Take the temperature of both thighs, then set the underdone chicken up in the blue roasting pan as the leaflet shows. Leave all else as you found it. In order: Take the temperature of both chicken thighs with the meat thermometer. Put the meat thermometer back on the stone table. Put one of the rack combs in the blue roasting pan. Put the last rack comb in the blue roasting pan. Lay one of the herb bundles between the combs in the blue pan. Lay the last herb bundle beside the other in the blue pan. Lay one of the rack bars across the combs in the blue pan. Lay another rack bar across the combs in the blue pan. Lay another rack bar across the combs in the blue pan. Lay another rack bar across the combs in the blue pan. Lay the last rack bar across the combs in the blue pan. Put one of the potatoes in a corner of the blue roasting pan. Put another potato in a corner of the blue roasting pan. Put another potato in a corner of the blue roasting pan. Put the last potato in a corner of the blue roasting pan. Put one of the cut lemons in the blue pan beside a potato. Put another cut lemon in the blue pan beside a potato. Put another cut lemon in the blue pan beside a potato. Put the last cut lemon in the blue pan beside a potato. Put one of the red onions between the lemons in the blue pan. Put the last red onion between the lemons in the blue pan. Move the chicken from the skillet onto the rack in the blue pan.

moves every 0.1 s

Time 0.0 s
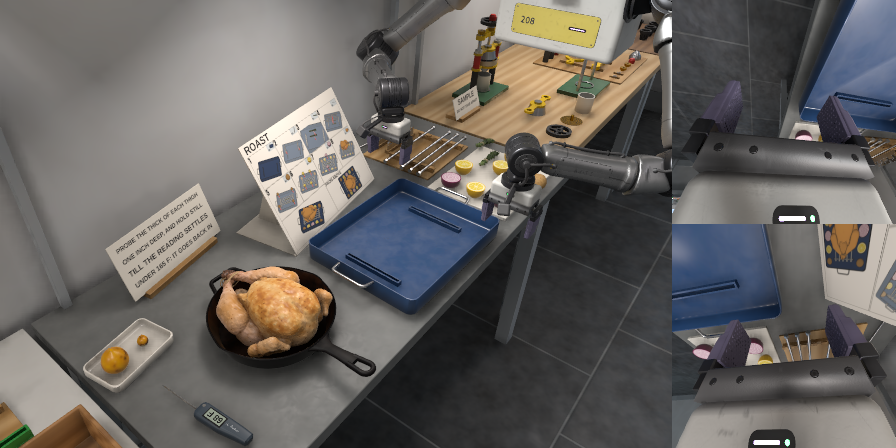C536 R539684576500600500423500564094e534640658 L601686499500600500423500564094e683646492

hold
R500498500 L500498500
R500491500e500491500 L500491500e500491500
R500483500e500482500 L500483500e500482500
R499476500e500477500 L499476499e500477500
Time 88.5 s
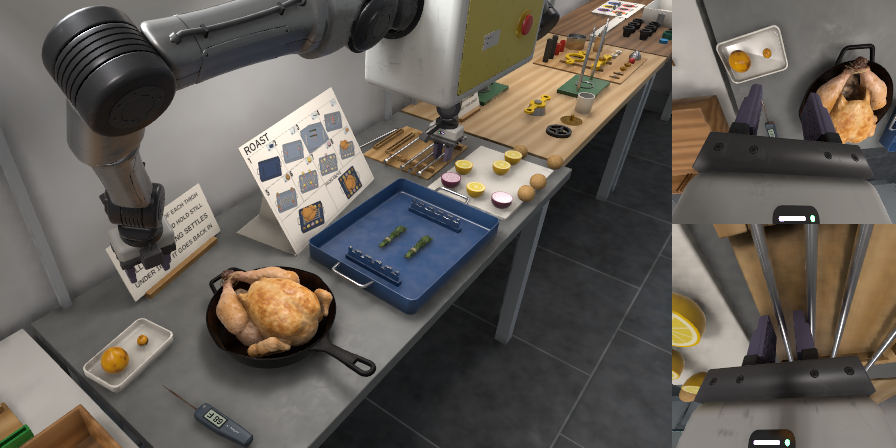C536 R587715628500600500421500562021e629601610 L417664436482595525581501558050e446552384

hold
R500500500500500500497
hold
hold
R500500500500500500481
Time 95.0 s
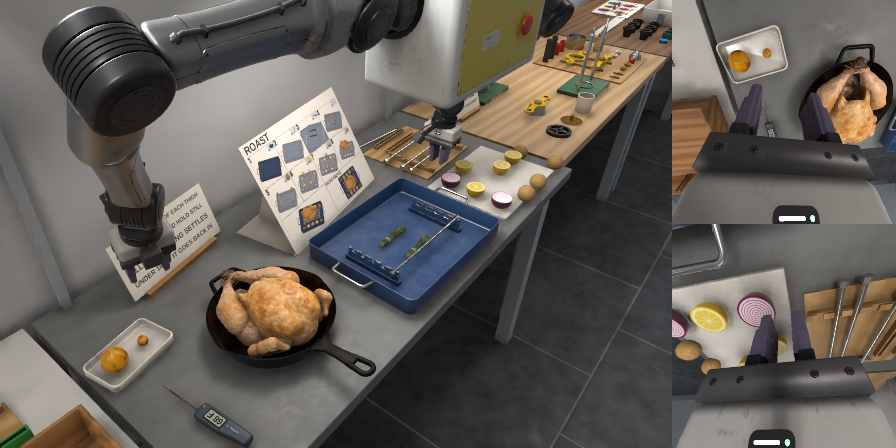C536 R578697595500600500422500563020e637597608 L417664436482595525581500558050e446552384

R512499555
R512498555
R513498554500499500500
R513498553
R510499542
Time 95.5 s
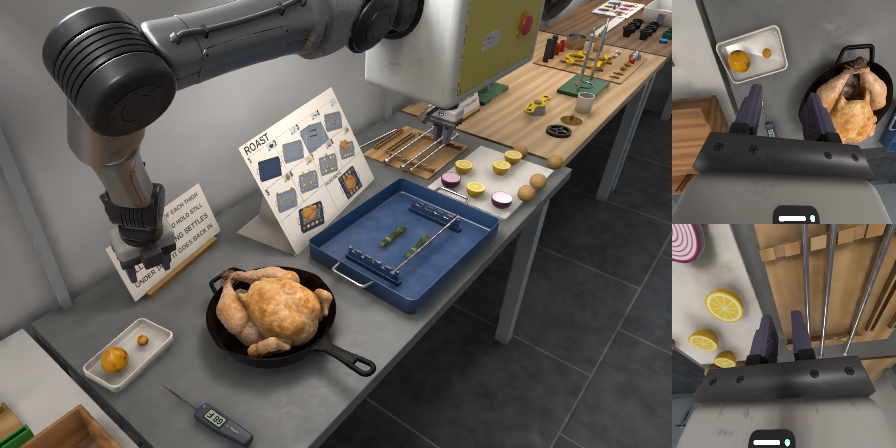C536 R583696621500600500422500562020e637588612 L417664436482595525581500558050e446552384

R506499530
R503500516
R502500508
R501500502
hold
hold
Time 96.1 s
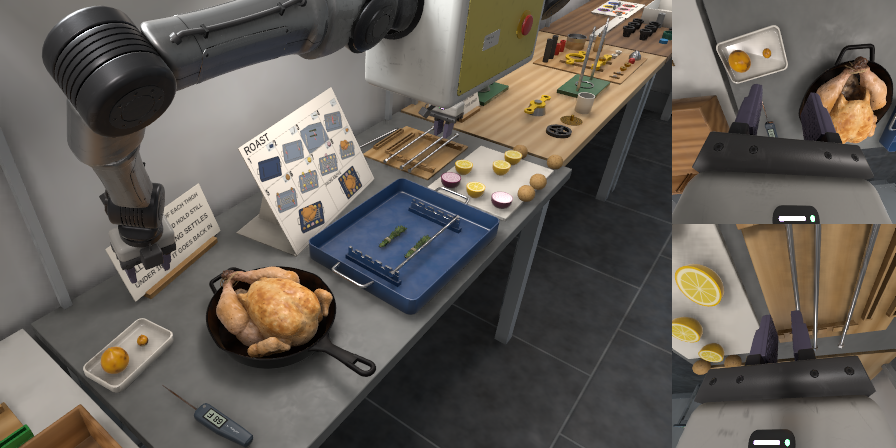C536 R585696630500600500422500562020e636587613 L417664436482595525581500558050e446552384

R494515504
R489530508
R488535507
R493530505
R498524503
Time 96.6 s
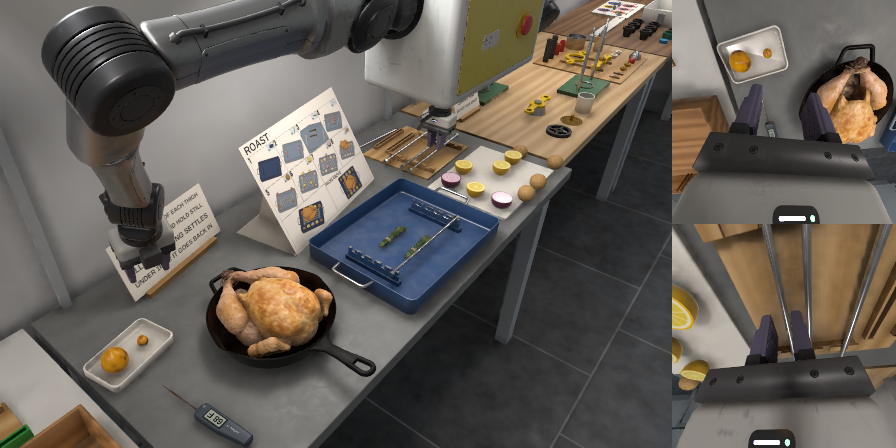C536 R581708632500600500422500562020e629599612 L417664436482595525581501558050e446552384

R499519501e488513498
R500514500
R500510501
hold
hold
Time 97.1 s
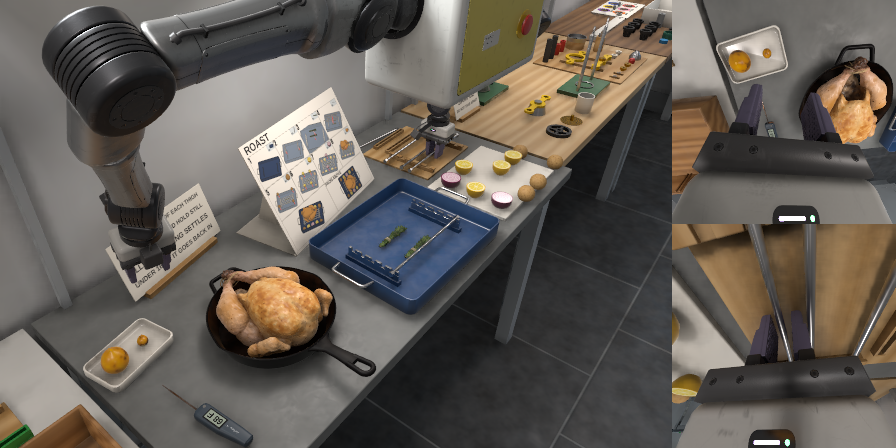C536 R581715633500600500422500562020e625603610 L417664436482595525581501558050e446552384

R500500500
hold
R500500500500500499480
hold
R500500500500500500500
hold
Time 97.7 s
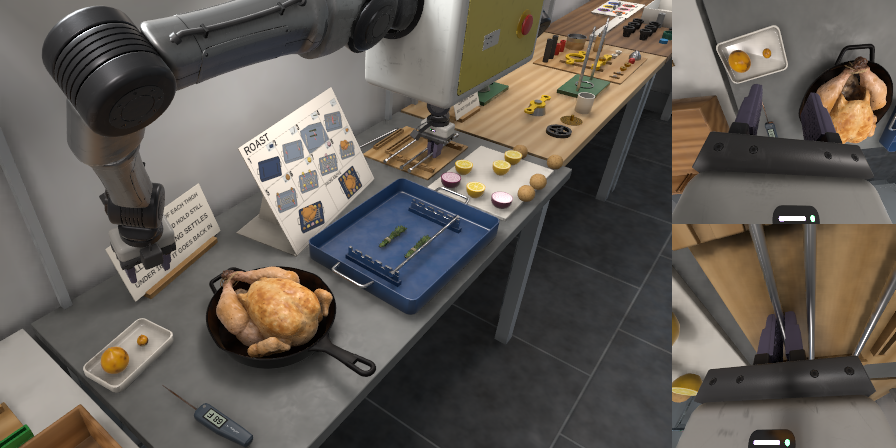C536 R581715633500600500422500562007e625603611 L417664436482595525581500558050e446552384

hold
hold
R500498500
R500485500
R499471498
R497462490
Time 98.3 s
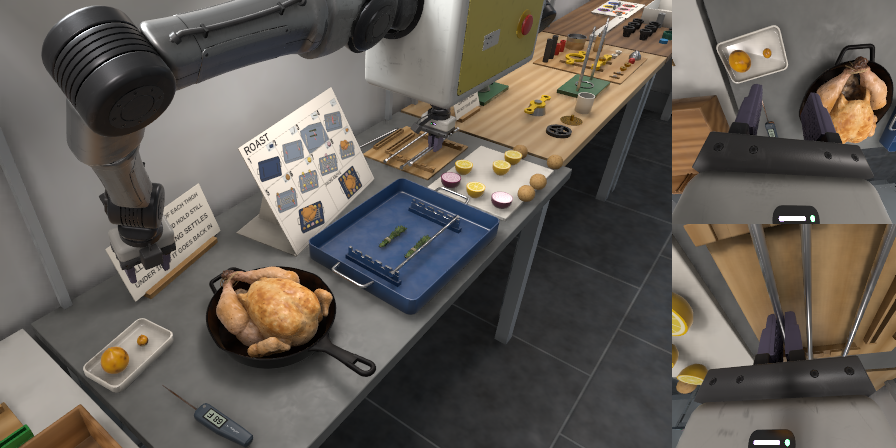C536 R581709632500600500422500562007e628599612 L417664436482595525581501558050e446552384

R494463477
R491477460
R488492449
R486500443
R485500443499501500500
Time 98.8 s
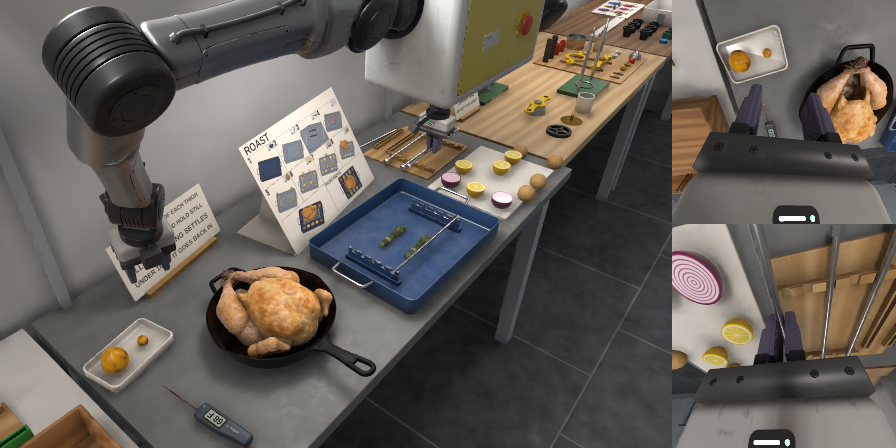C536 R576699609500600500422500562007e633595611 L417664436482595525581501558050e446552384

R486500444
R486500443
R486500443500500500500
R486500443
R486500444500501500500
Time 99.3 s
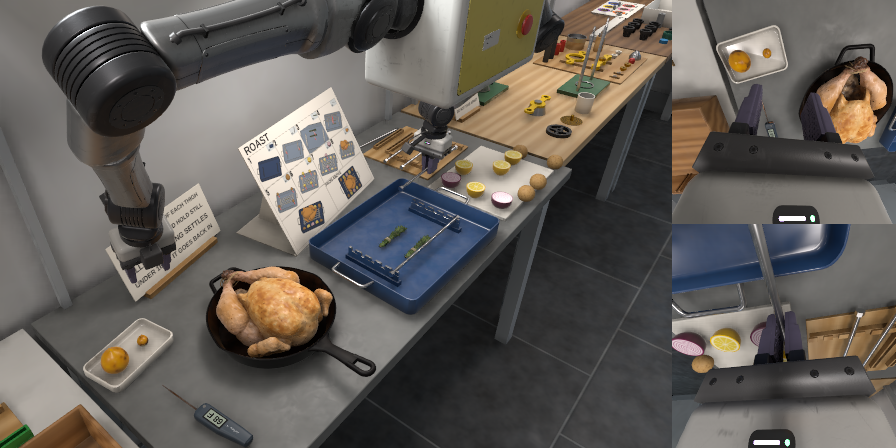C536 R569699582500600500422500563007e632606605 L417664436482595525581501558050e446552384

R486500444
R486500444
R486500444
R486500444
R486500443
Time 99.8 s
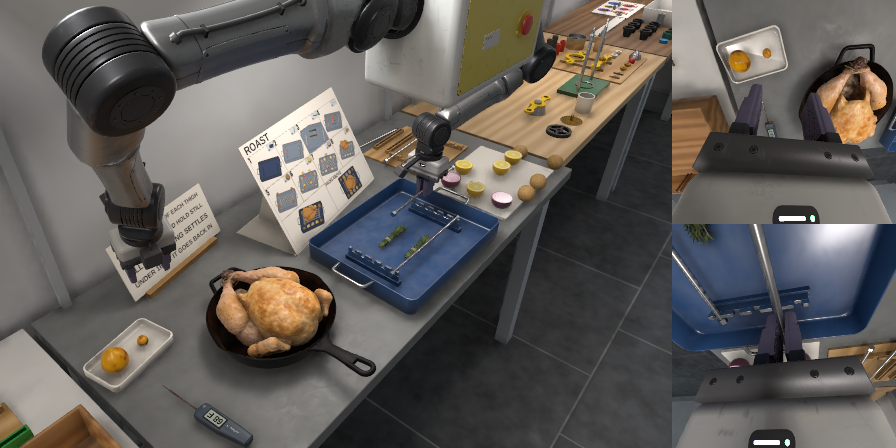C536 R562699553500600500423500564007e626621592 L417664436482595525581501558050e446552384

R486500443500501500500e483530469
R487500444
R486500445
R487502446499500500500
R489513456
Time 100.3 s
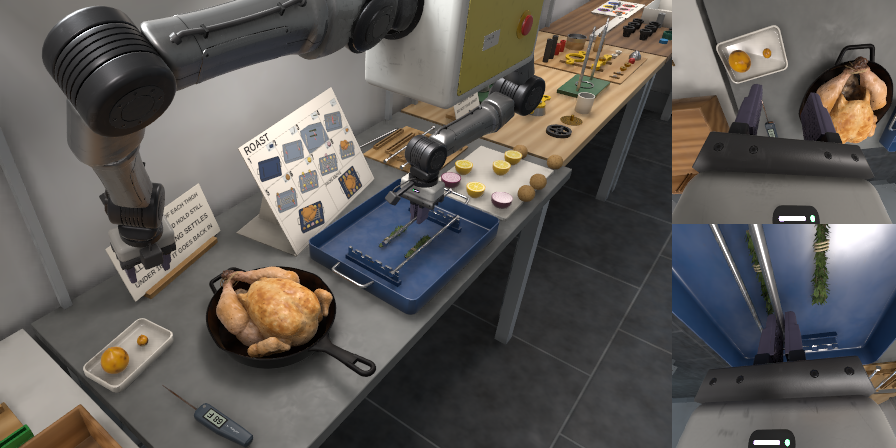C536 R554700521500600500424500564007e617636573 L417664436482595525581501558050e446552384

R493525470
R497528486
R499523496
R500515500
R500509501
